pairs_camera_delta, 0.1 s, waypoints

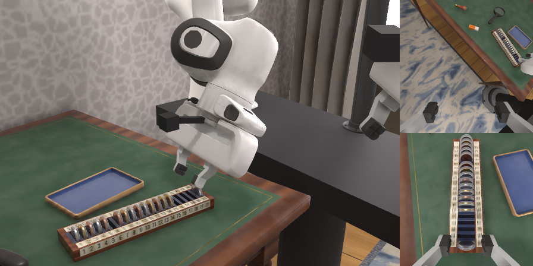R -17 71 797, -45 89 2, -58 -31 75, 43. L 189 16 437, -59 73 34, -12 -50 86, 80. Camera 435, 0 -92 -38

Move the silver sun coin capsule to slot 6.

R: position x=+6 y=+1 z=+7 rotation rx=+0.7 ry=-0.1 rz=-0.2 | L: position x=+0 y=+0 z=+0
